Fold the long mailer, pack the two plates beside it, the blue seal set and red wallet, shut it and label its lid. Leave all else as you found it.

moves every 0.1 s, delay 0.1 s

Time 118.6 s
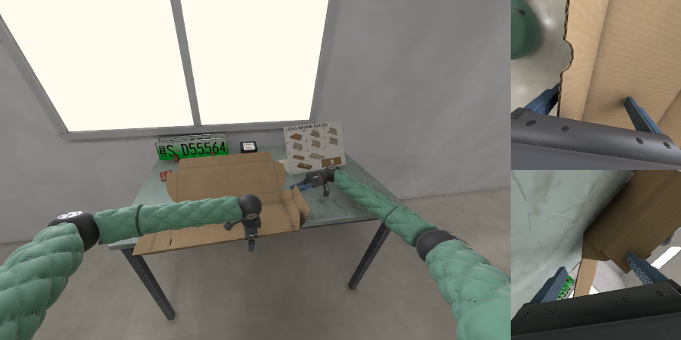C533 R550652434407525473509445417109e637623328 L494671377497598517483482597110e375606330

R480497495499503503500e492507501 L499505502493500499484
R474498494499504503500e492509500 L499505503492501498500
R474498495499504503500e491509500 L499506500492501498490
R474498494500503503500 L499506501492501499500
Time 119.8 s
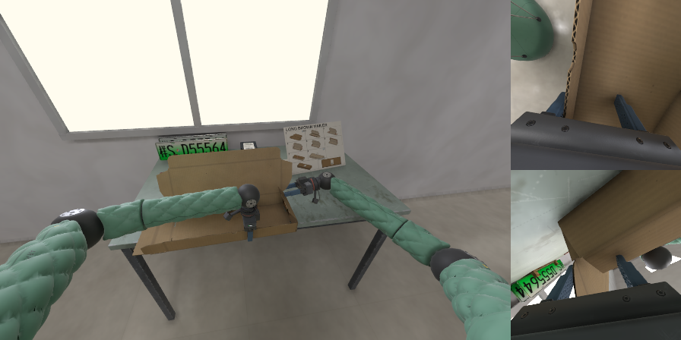C533 R534647424403520489505472404064e642630317 L493669382499600504483495598071e377605332

R499492488519504501500
R499493491513502501500
hold
hold
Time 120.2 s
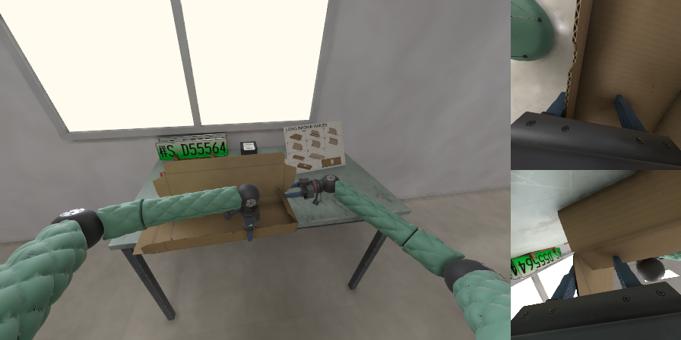C533 R534644421402520498500493400061e647632310 L493669382499600504483496598071e377605332

hold
R493505497504500496495
R488513498507501492497
R488520498505502488500e499492508
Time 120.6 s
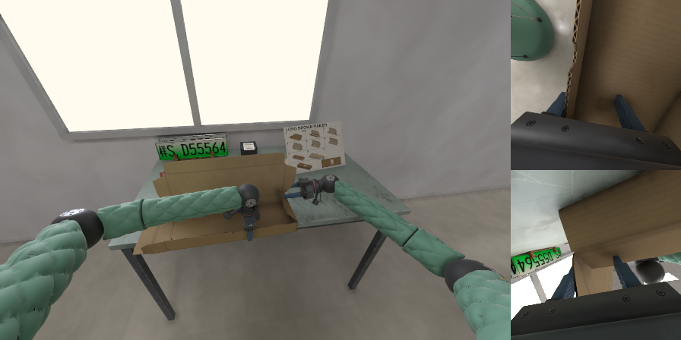C533 R533645421403524500500496400059e648632310 L493669382499600504483496598070e377605333

R492522499502504486513
R498515502500510489500
R502508504500516493508
R504503504500519496500
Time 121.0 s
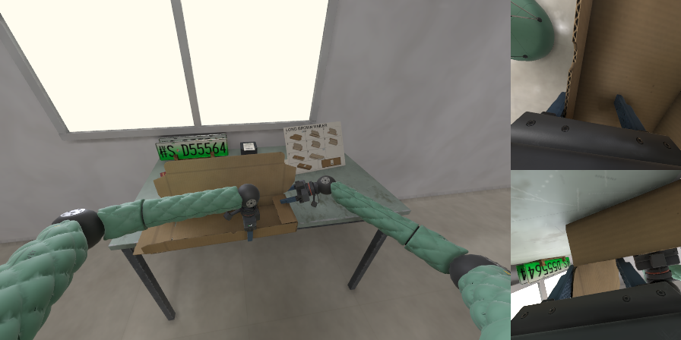C533 R531652421408538510489499401078e650627311 L494669382499600504483496598070e378605333

R505501502499519496500
R506501500498520496500
R506500499498520496504e518476498
R506501498498519496500
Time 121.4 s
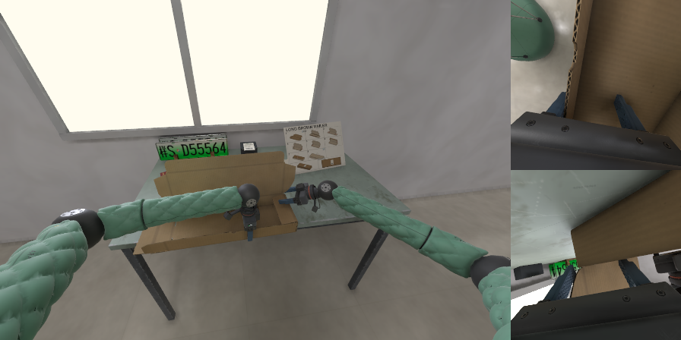C533 R533653423416543533463498407082e657622307 L493669383499600504483496598070e378605333

R506500498498519496494
R504500495497518497500e504497495
R503501492496517498491e497518488
R502503488494517498500e493528485 L499508499496500499500
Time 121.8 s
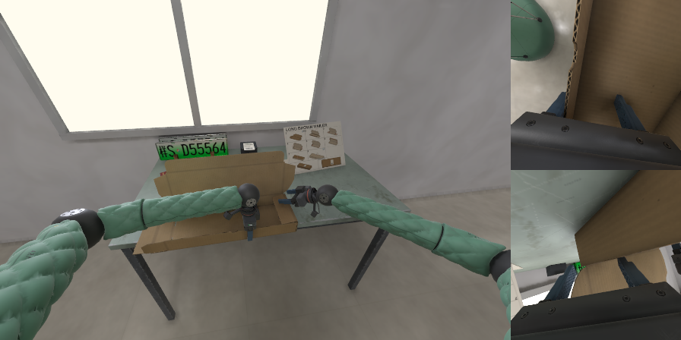C533 R535653421428547551440496420069e663614305 L493669383499600504483496598070e378605333

R502502488494518497494
R502501488493519497500
R502502487493519497495
R502502488493519497500
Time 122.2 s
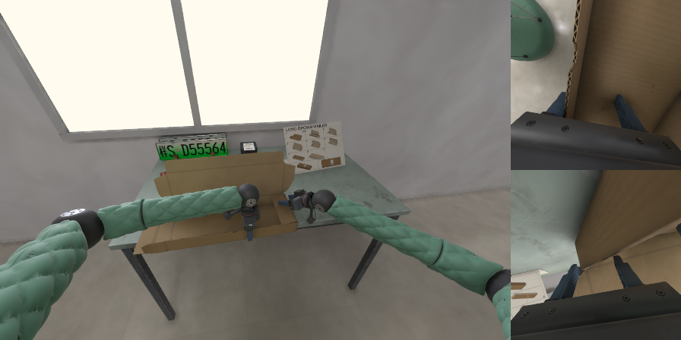C533 R536654417444554563422491438059e661624299 L493669383499600504483496598070e377605333

R501503489492519497495
R501503489490519497500
R501503489490518497496
R500503488490518497500
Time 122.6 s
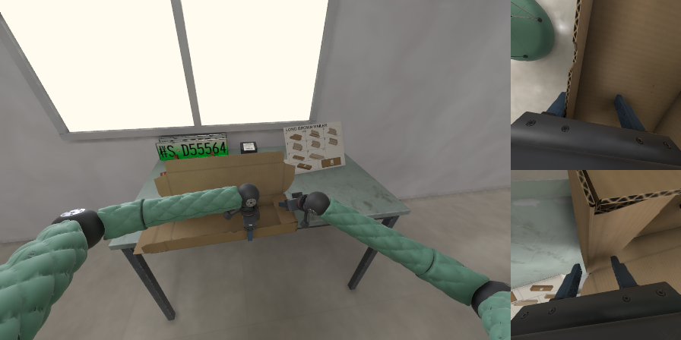C533 R536654412463564568408487462050e655634297 L493669383499600504483496598070e378605333

R500503488490517496500
R500503490492513497500
R500502495496507498500
R501501498
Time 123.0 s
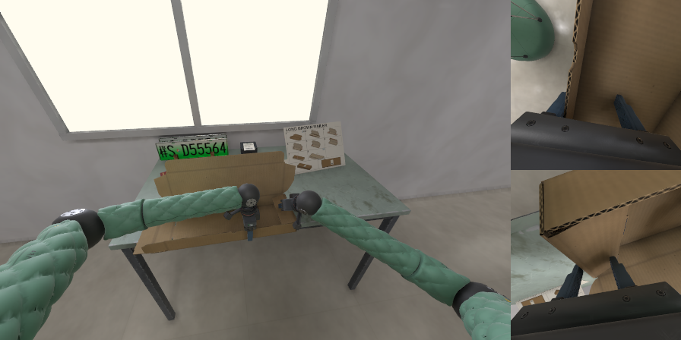C533 R536655408479572566402487483050e648641299 L494669383499600504483496598070e378605333

hold
R501500499500500499496
R500504500497497498500
R500510501494493497492
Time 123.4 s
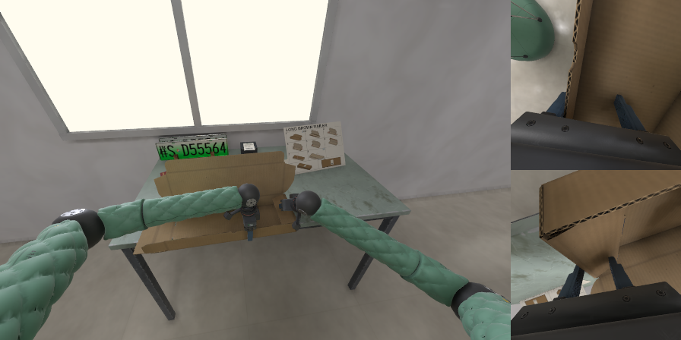C533 R537655408480572566402487484046e647641299 L494669383499600504483496598070e378605333

R501515501493493495500
R501519500496498492491
R503519500498503491500
R501520499499504492489
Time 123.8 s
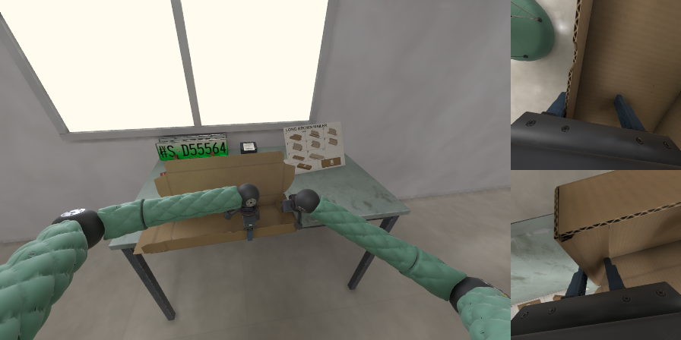C533 R537660409483577561402494479031e647639302 L493669383499600503483496598070e378605333

R502513499500503495500e493504504
R501511498499501497490
R502511498498500499490
R502511499498500499490
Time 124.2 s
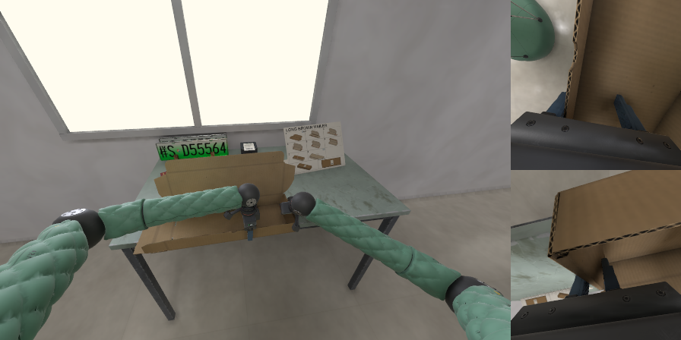C533 R539662409489577562401499483022e646640303 L494669383499600503483497598070e378605334

R503511499498500498490
R503511499498500497490
R504510499
R504508499
